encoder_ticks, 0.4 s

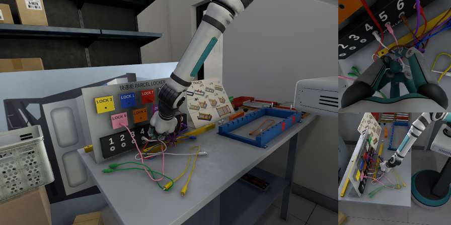R joints -60 55 91 -76 30 -80, 498 521 92, 61 10 -79, -69 -43 -59, 24, tips 0 17 122, 15 -5 146, -15 -20 76, 12 -15 98, -15 -5 146. Torso joints 766. Base. Camera -194 640 386, 94 -23 -27, -25 -97 -7
1364,2671,3085,1182,2385,1139,24,0,17,122,15,-5,146,-15,-20,76,12,-15,98,-15,-5,146,766,0,0,2048

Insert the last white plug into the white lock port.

1398,2602,3222,1108,2308,1288,31,0,27,105,15,-5,146,-13,-17,92,13,-17,93,-15,-5,146,766,0,0,2048
